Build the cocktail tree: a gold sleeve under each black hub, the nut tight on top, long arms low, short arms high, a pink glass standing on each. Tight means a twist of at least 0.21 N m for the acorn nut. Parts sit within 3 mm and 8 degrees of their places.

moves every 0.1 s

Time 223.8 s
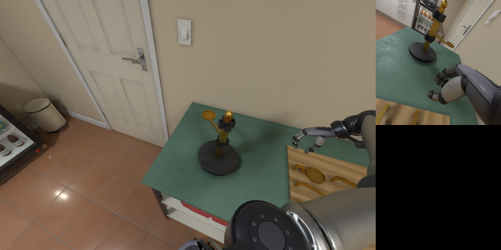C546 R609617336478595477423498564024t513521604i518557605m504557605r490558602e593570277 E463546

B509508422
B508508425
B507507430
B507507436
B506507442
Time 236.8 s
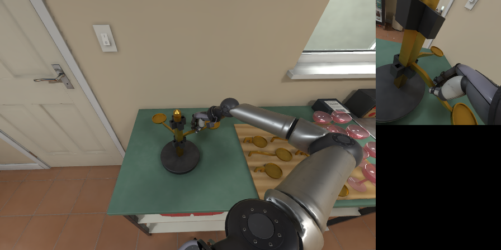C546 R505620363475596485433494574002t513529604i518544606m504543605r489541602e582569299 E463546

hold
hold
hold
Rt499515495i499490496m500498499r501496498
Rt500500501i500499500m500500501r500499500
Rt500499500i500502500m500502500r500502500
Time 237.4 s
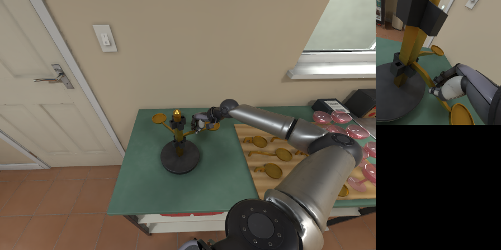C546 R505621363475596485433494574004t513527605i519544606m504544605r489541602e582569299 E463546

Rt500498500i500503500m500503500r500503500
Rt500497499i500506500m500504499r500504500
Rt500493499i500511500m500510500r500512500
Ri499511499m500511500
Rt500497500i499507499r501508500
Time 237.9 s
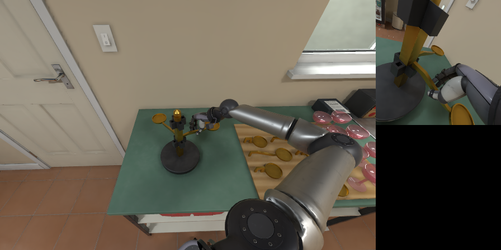C546 R505621363475596485433494574020t513521604i518554606m504553605r489551602e582569299 E463546

Rr500506500
Rt500501500r500504500
Rr500503500
hold
hold
R502489501
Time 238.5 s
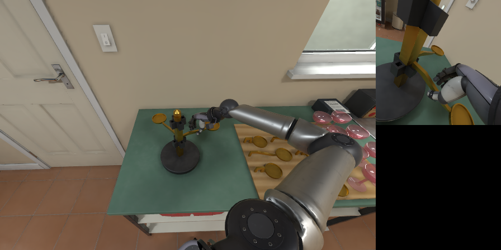C546 R505621363475596485433494574024t513521604i518557605m504557605r489557602e582569299 E463546

R506481502
R515479502500501500500
R525484501500503501500
R543493500499506501500
R559500498498508501500
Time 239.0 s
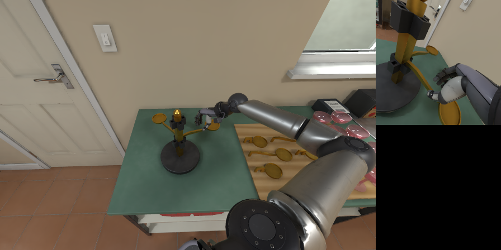C546 R514615364474596486436494576024t513521604i518557605m504557605r489557602e586567294 E463546

R571506495497511501500
R575511493497513501500
R576515491497515501500
R575517490497515502500
R574520487497516502500
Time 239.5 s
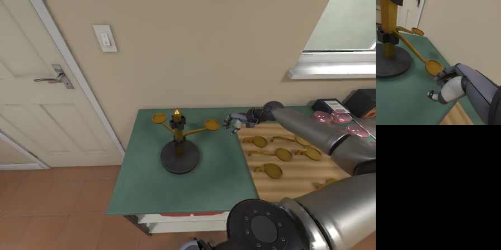C546 R546620361469594487452496588024t513521604i518557605m504557605r489557602e593564278 E463546

R573521485497517502500
R572523483497518502500
R570524482497518502500
R568524482497516502500
R563524482498513502500
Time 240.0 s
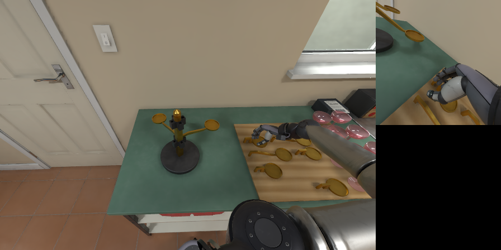C546 R578630354463593492477499597024t513521604i518557605m504557605r489557602e595567266 E463546

R550520486499509501500
R534516490499506500500
R517509495
R506504498
R500500500500500500500
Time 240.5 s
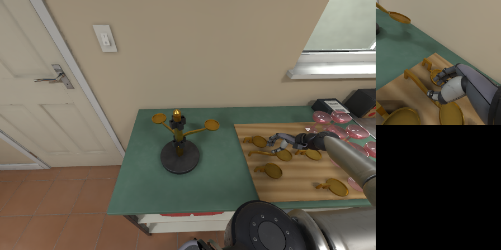C546 R593636350461592494486500599024t513521604i518557605m504557605r489557602e596571263 E463546

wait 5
R498499501
hold
hold
hold
R494511499
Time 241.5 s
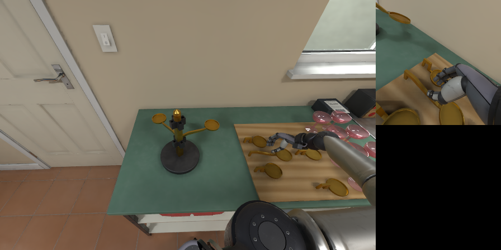C546 R593636351461592494486500599024t513521604i518557605m504557605r489557602e596571263 E463546

R489521499500500499500
R486528499
R487525499
R492517499
hold
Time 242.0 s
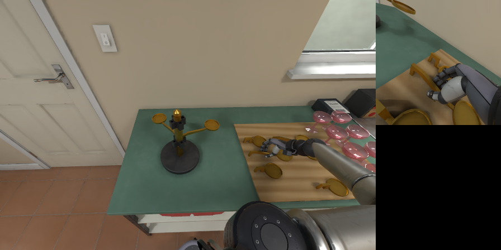C546 R588646350461592494486500599024t513521604i518557605m504557605r489557602e595575265 E463546

hold
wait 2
Rt500504500i500496500m500496500r500495500
hold
Ri500496500m500496500r500495500
Rt500503500i500496500m500496500r500495500
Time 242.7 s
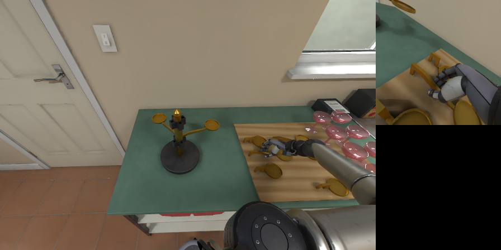C546 R588647350462592494486500599016t513524604i518554605m504553605r489553602e595575265 E463546

Rt500503500i500496500m500496500r500495500
Ri500496500m500496500r500495500
Rt499503500i500496500m500496500r500495500
Rt499503500i500496500m500496500r500495500
Rt500503500i500495500m500496500r500495500
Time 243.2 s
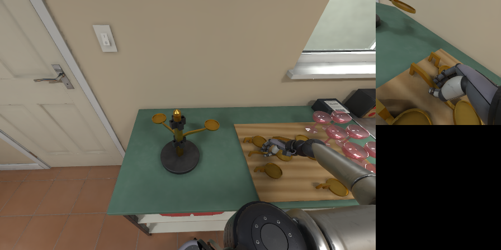C546 R588647350462592494486500599007t513528604i518548605m504547605r489546602e595575265 E463546

Ri500495500m500495500
Rt500499500i500500499m500495500r500500499
Rt501511497i499495498m500498499r501498499
Rt502523491i499489495m500497497r501497499
Rt504530485i499485493m500495495r501497499
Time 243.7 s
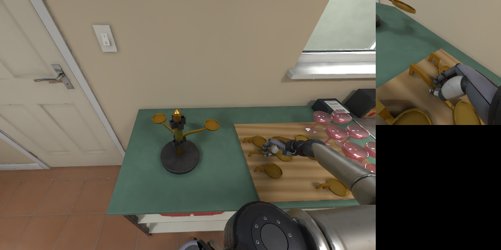C546 R588647350462592494486500599003t513529604i517546605m504545605r490543602e595575265 E463546

Rt503528487m500493496r500496498
Rt503527487i499484492m500492496r500495498
Ri500483492
hold
hold
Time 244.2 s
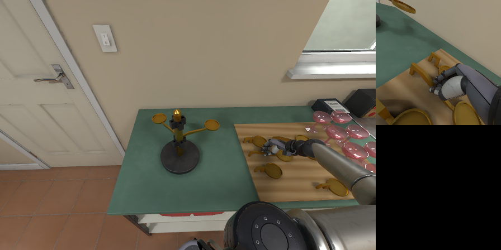C546 R588647350462592494486500599002t513530604i517545605m503544604r489543602e595575265 E463546

R498483500
R498468500
R498458500
R499460499
R499473500t501527487r501496498
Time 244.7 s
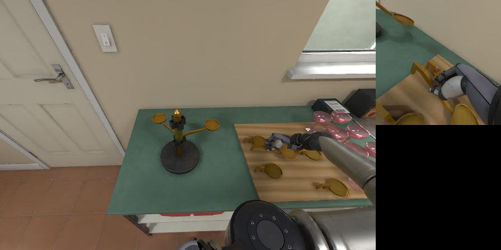C546 R588635350462592495486500599002t514530604i517546605m502544604r489542602e596569262 E463546

R499487500
hold
hold
hold
Re501510497
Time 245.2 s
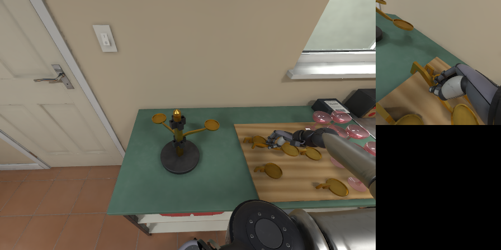C546 R588632350462592494486500599002t513530604i517546605m502544604r489542602e596567261 E463546

hold
hold
hold
Rt500527486m501494497
hold
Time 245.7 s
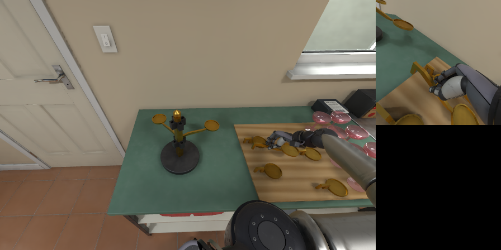C546 R588632350461592494486500599002t513530604i517546605m502544604r489542602e596570261 E463546

hold
hold
hold
hold
R498486498500499500500
R495473496500496500500t499527487
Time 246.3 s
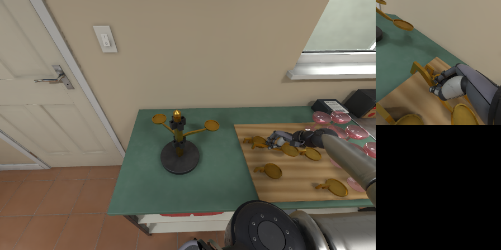C546 R588631350461592494485500599002t513531604i517546605m503544605r489542602e596570260 E463546

R488463489501489499500
R480461481501480499500
R471467472501472499500
R465475466500467500500
R460484463500464500500
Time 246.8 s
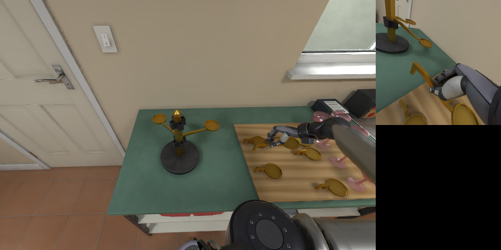C546 R580617341466593484456499590002t512530604i517546605m503544605r489542602e596566255 E463546

R457489462500463500500
R455492462501462500500
R453493463501463500500
R452494463500463501500
R450495464500463501500
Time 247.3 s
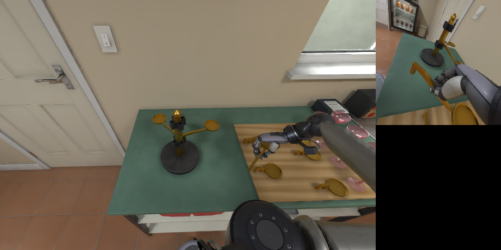C546 R561613324480593470415499553002t512530604i517546605m503544605r489542602e596566254 E463546

R449495466500463501500
R447495468500463501500
R446494470500463501500
R445494472500463501500
R445493475501463501500
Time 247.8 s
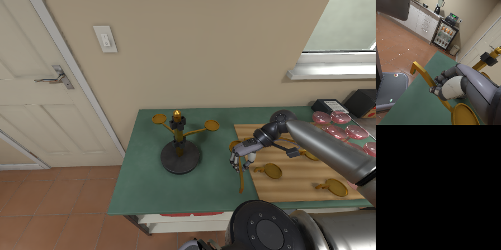C546 R539611309498593463400498499002t512530604i517546605m503544605r489542602e596567263 E463546

R445493478501463501500
R446493482500463501500
R446493485500463501500
R446493490500463501500t498527487r501495498
R446493494500462501500
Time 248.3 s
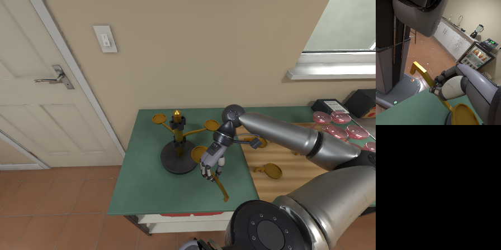C546 R516608301517593469417497445002t512530604i517546605m503544605r489542602e588569291 E463546

R447494498500462501500
R448495502500462501500
R449496507500462501500
R451496511500461501500
R453497516500461501500r502494497
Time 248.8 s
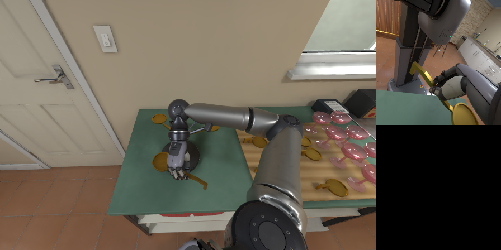C546 R494606304531593483462496408002t512530604i517546605m502544605r489542602e558571319 E463546

R456499519500461501500
R458501523499462501500
R460502527499462501500
R463503532500462501500
R466505535500462501500e434454494
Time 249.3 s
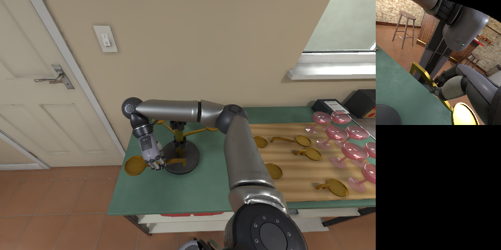C546 R476607315535594501520493402002t512530604i517546605m502544605r490542602e526569327 E463546

R470507538500463501500e438446486
R475507539500466501500e444455481
R483507534501473501500e459475484
R490506526501480501500e474488489
R496504515501489501500
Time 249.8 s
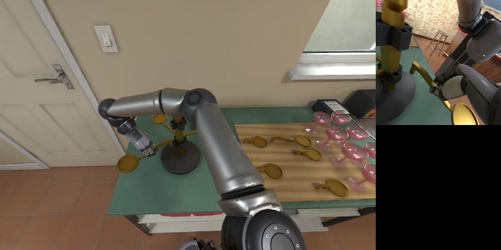C546 R466611331530594515563493422002t512530604i517546605m502544605r490542602e504553321 E463546

hold
R500500501
hold
hold
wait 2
R501500497
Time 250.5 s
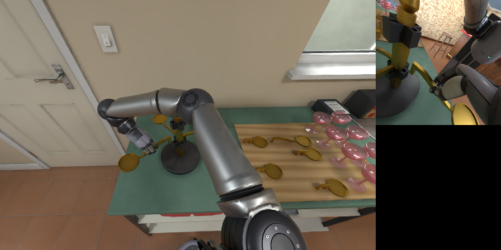C546 R465612333529594517566494425002t512530604i517546605m502544605r490542602e502553321 E463546

hold
hold
hold
R505502503498498496500e492497494
R509505507497497491500e484494489
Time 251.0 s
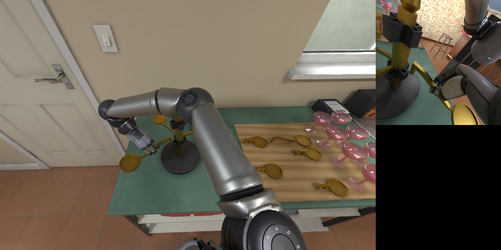C546 R467612334531594516566491426002t512530604i517546605m502544605r490542602e502552321 E463546

R511507509497497490500e480495489
R509505508497498491500e483497491
R507504505e489499495
R504502502499499497500e494499496
Re496497497
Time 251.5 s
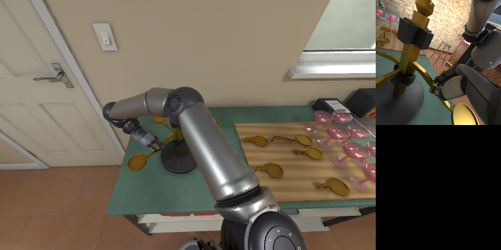C546 R470613337540590514567481428002t512530604i517546605m502544605r490542602e496550317 E463546

hold
hold
Re496496496
Rt499526487i499484493r500493496
hold
